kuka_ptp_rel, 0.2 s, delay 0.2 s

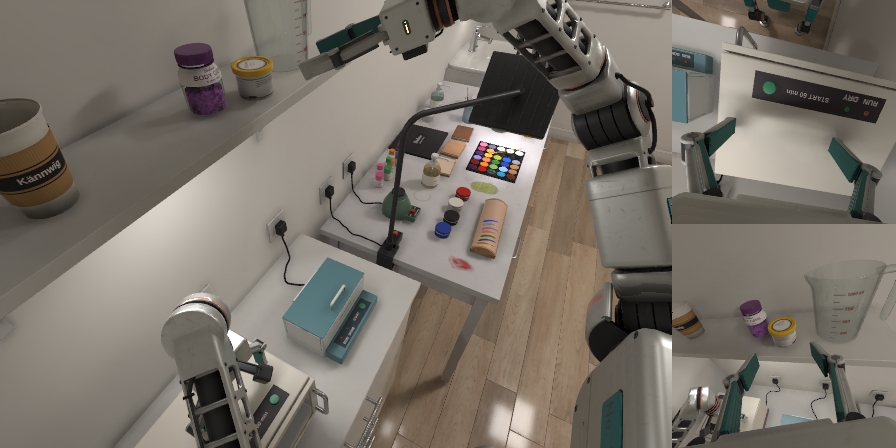R joints 145 35 -100 68 -100 76 1, 691 -248 732, 87 26 -42, 28 -96 0, 87. L joints 82 4 -44 55 158 164 142, 678 129 220, 0 0 -100, 0 100 0, 144. Torso joints 286. Camera 369 259 946, 36 -62 -70, -87 -49 -2

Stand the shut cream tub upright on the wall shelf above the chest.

END
